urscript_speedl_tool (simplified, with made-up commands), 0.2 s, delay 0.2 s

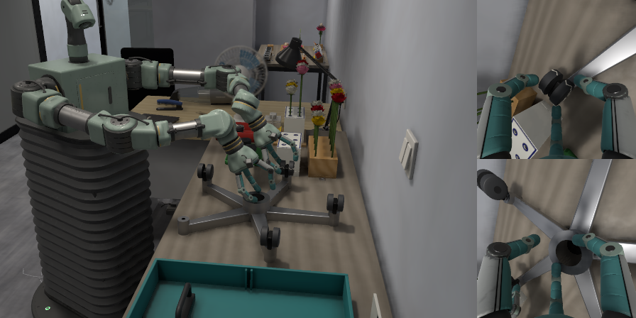R 75 653 1314, 52 85 -10, -83 53 17, 59, tips 0 -38 147, 33 18 146, -33 18 146. L 161 644 1508, 56 82 -11, -56 29 -78, 64, tips 0 40 147, 35 -20 147, -35 -20 147. Base. Camera 742, 0 39 92, 100 -1 0

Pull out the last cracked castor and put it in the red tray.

right: speedl(in_tool([0.001, 0.002, 0.002, 0.00, 0.00, 0.00]), a=5)
right: rq_move(147)
right: set_thumb([0.000, 0.000, 0.000])
right: set_index([-0.001, 0.006, 0.001])
right: set_middle([-0.002, 0.006, 0.003])
left: speedl(in_tool([-0.001, 0.000, 0.002, 0.00, 0.00, 0.00]), a=5)
left: rq_move(148)
left: set_thumb([0.000, 0.037, 0.010])
left: set_index([0.045, -0.024, 0.014])
left: set_middle([-0.046, -0.026, 0.013])
set_base([0.000, 0.000, 0.00])
